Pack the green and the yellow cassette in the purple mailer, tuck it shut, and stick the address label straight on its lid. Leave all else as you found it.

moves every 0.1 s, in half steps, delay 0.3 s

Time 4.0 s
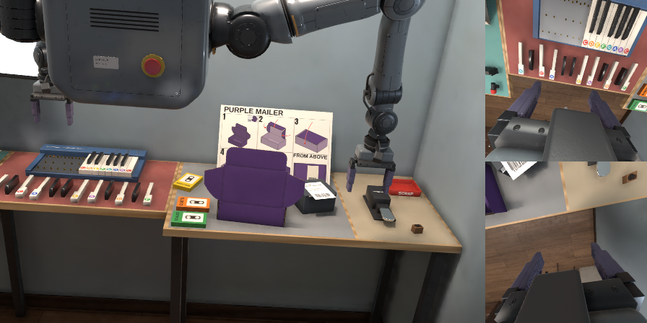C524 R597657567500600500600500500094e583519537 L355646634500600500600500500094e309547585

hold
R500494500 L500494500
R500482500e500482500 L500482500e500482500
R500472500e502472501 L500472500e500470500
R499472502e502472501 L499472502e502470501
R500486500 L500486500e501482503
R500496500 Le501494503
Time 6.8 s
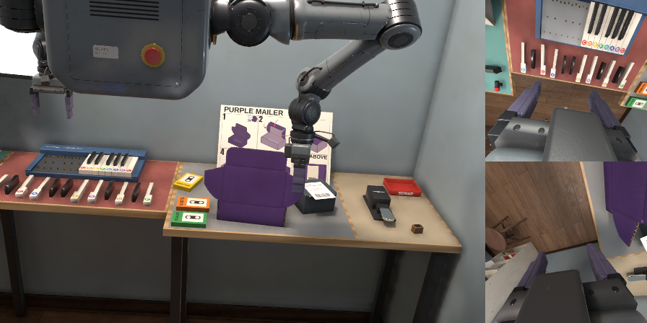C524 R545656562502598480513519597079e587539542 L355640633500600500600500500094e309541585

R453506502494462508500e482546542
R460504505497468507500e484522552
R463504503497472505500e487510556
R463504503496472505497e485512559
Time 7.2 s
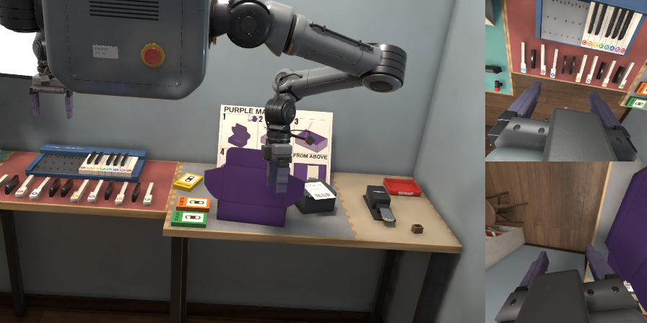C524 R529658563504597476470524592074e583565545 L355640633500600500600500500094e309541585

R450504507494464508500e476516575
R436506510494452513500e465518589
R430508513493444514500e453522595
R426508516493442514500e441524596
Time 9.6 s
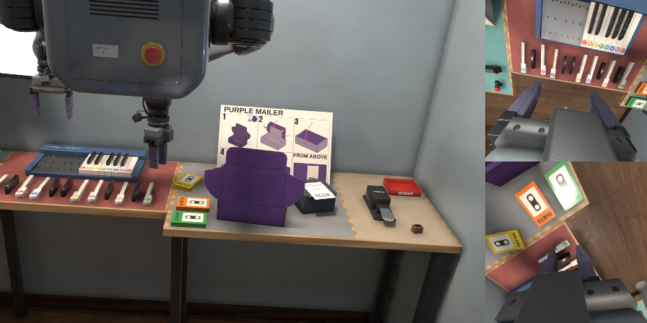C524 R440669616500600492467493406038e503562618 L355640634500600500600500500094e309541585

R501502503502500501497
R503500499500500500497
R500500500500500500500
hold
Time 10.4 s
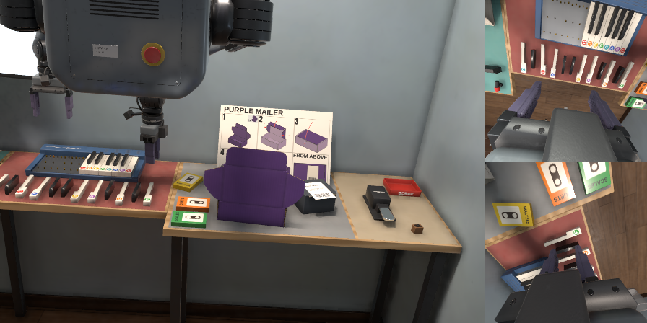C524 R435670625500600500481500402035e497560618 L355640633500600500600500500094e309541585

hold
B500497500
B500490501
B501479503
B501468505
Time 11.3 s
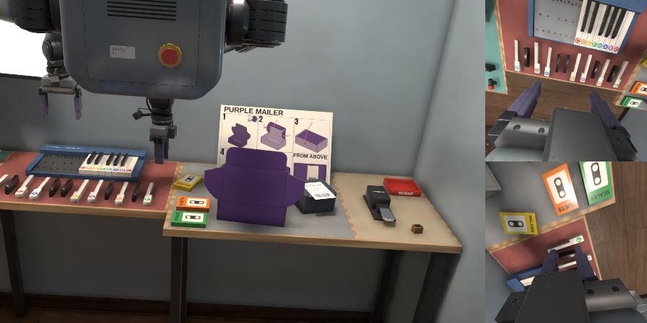C524 R447670625500600500482500402035e509560619 L366640633500600500600500501094e322541583

B502436509
B502435510
B502436510
B502439509
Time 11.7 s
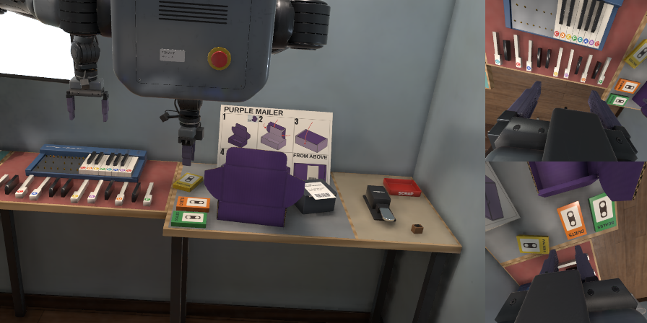C524 R472670626500600500485500401035e533561622 L390640631500600500600500504094e347541581

B501444508
B501450507
B501459506
B501468505
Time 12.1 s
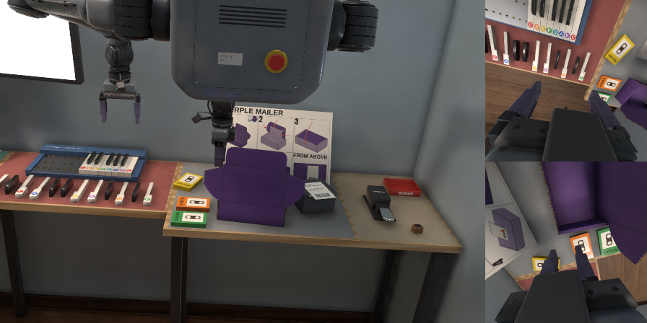C524 R493670628500600500488500401035e552560624 L412640631500600500600500506094e367541579

B501478503
B500489501
hold
hold
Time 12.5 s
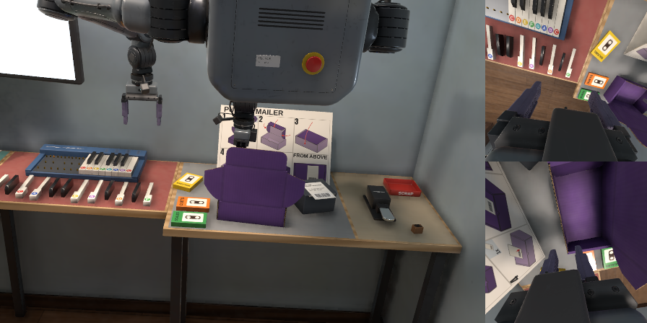C524 R509670629500600500489500401035e569560627 L428640631500600500600500508094e385541578

hold
hold
hold
hold
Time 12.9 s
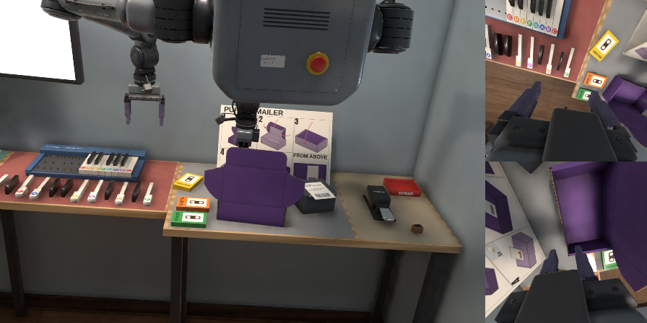C524 R510670629500600500490500401035e572560627 L429640631500600500600500508094e388541578

R502526501 L510516487501516498500
R504552502 L520536472503534499497
R504558497 L529552458504548497500
R502546501 L535560454504556495495
R501526503 L536562453504560495500
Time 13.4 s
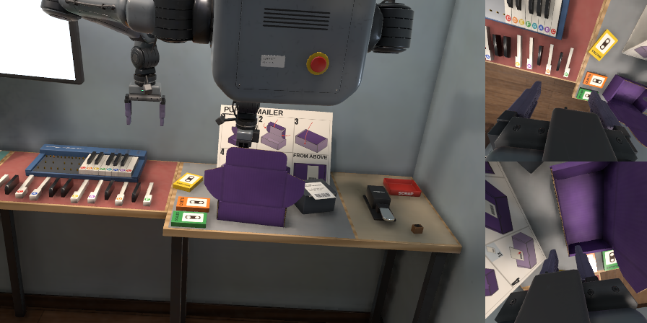C524 R510672630500600500490500401035e572562627 L430642630501600500600499503094e387541578

L536562451504562495500e503524499
R500500500 L536564451504562495500e505520504
L537564449504560495496
L537562449504560495500
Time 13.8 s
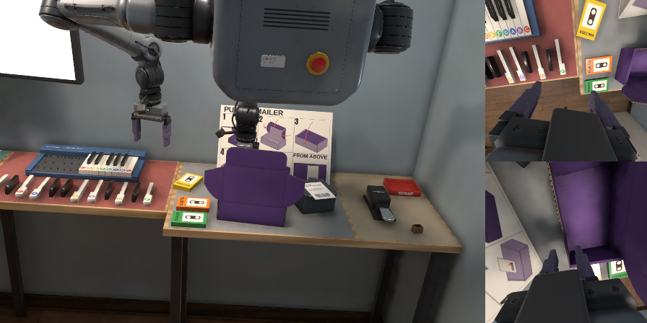C524 R511682630500600500490500401035e569568624 L438656619504600502590497457089e387548577

L537562449504562495500
L536564451504562495500e509544500
L536564451504560495496
L535562450504560495500e512548497
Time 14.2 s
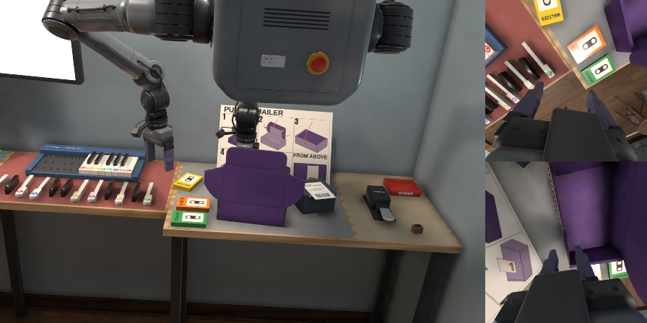C524 R511682629500600500489500401035e569568624 L446670607508600502561497421085e389555578

L532556455506556496500e511546494
L526544464504544495500
L516528476504528497500
L507512490501514498500
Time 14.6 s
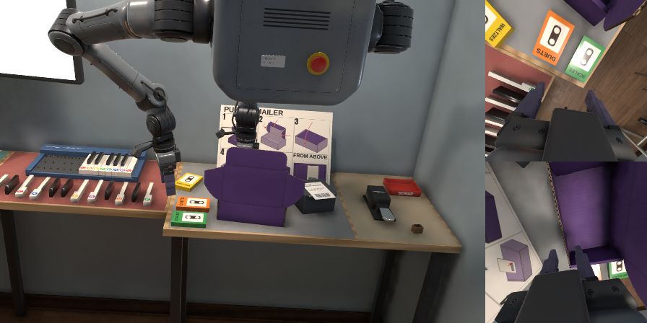C524 R511682629500600500489500401035e569568624 L453683598512599501524498403081e392563579

L502504496500504500500
hold
L501500498
R500504500
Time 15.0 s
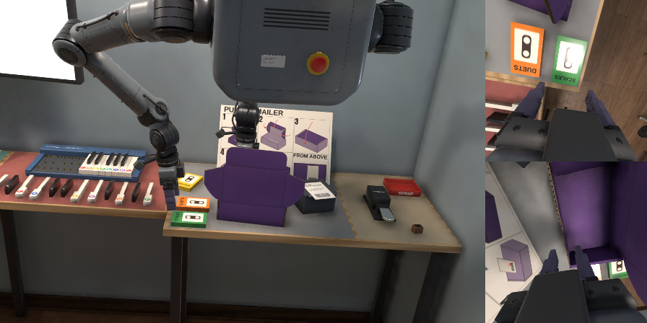C524 R511682629500600500489500401035e569568624 L457690592514599500500500400081e394568579

R500520500
R498538499
R498544499
R497542501
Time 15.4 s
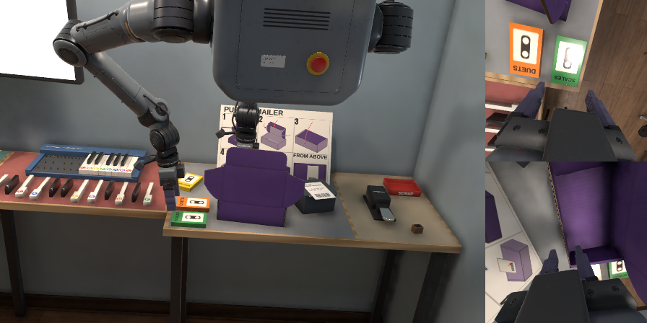C524 R511682630500600500489500401035e569568624 L457690592514599500500500400081e394568579

R499538502
R500532500
R500520500
hold
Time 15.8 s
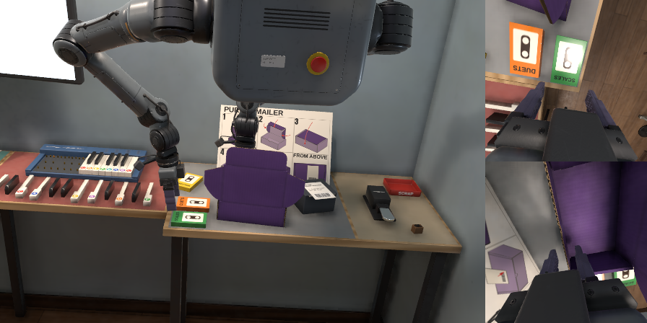C524 R510691630500600500489500401035e566574621 L457690592514599500500500400081e394568579

hold
R502500501500502500465
hold
R501500498
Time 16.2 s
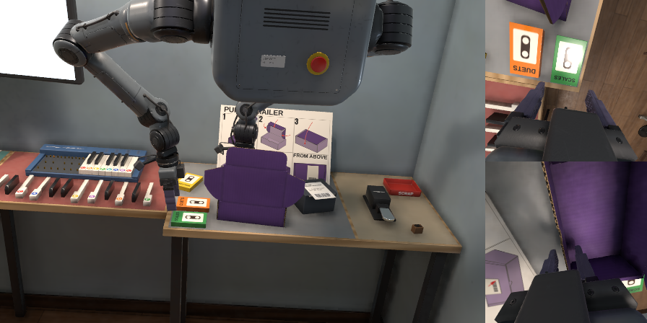C524 R510696630500600500490500401035e565577620 L457690592514599500500500400081e394568579

hold
R500500500
hold
hold
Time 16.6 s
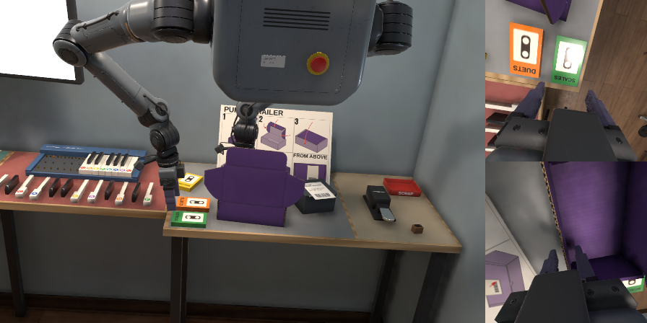C524 R511696630500600500489500401035e565577620 L457690592514599500500500400081e394568579

hold
hold
hold
hold
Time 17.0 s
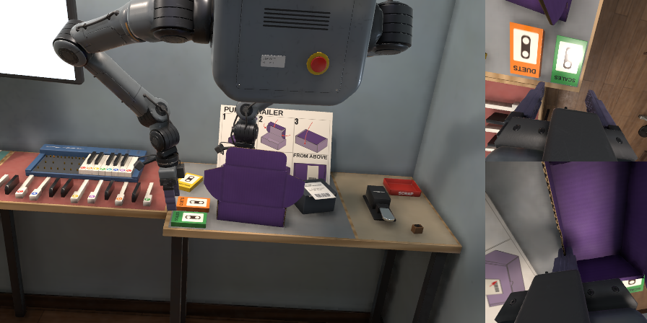C524 R510696630500600500489500401002e565577620 L457690592514599500500500400081e394568579

R514500504500516500500
R529500509500534500500
R540500510500546500500
R542500509500552500500
R544502505499552502500
R546502502498552499500
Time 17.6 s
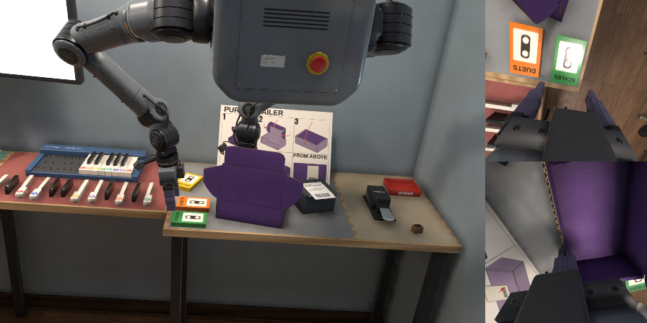C524 R513696631500600500476500403002e568577620 L457690592514599500500500400081e394568579

R542502495500554500500
R541502493500554500500
R540502490500552500500
R538502485500552500500
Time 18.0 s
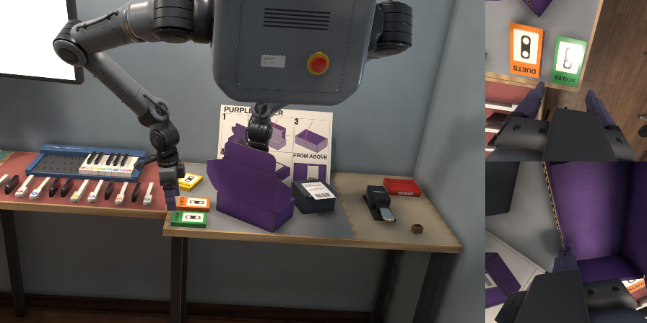C524 R523696632500600500440500420002e580580620 L457690592514599500500500400081e394568579

R535502481500554500500
R534502479500554500500
R531502477500552500500
R528502473500552500500
